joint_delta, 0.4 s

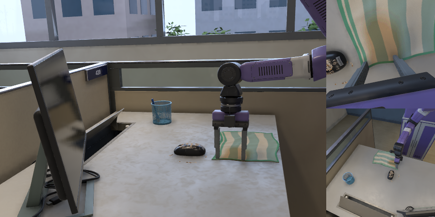R joints -18 -45 30 125 27 -85 83, 409 -123 765, 0 10 -100, -100 1 0, 70. Torso joints 568. Camera 323 945 1184, 27 -94 -23, -96 -26 -5

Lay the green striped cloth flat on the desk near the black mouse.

R523505440510541502536500 T499
